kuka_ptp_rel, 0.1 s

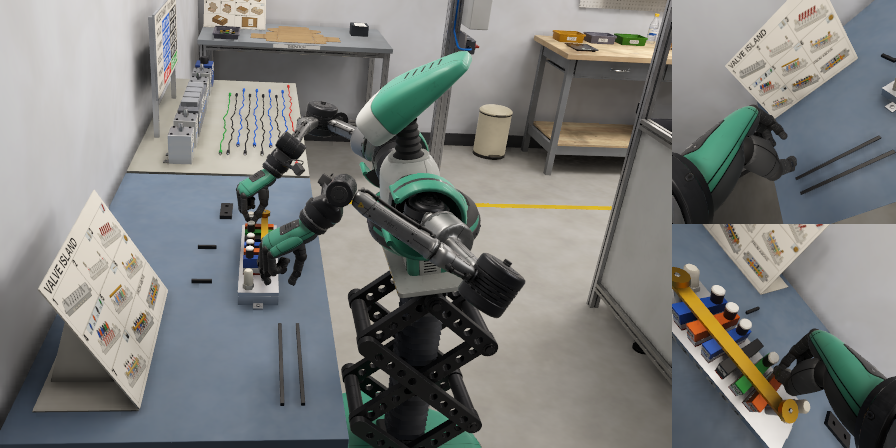R joints 104 57 -87 134 63 -72 61, 438 -81 99, 3 2 -100, 94 35 3, 0, tips 22 44 121, 17 51 123, 7 45 63, -10 43 56, -22 42 51. L joints 103 108 -62 123 96 -81 18, 377 423 220, 0 -1 -100, -100 0 0, 18, tips 15 -24 124, 15 -70 126, 6 -43 74, -10 -40 66, -21 -39 59. Torso joints 216. Base. Camera 421 1564 897, -11 -89 -44, -99 9 7

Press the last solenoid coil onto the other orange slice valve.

R: PTP_REL {A1 0.68, A2 -0.09, A3 0.79, A4 -0.07, A5 1.29, A6 -0.68, A7 -0.31}
R: SET_thumb({thumb_x -0.6, thumb_y -6.0, thumb_z 3.1})
R: SET_index({index_x -1.2, index_y 6.6, index_z 3.6})
R: SET_middle({middle_x 0.0, middle_y -0.1, middle_z 1.0})
R: SET_ring({ring_x -0.3, ring_y 0.2, ring_z 1.0})
R: SET_little({little_x -0.5, little_y 0.0, little_z 1.1})
L: GRIP(18.1)
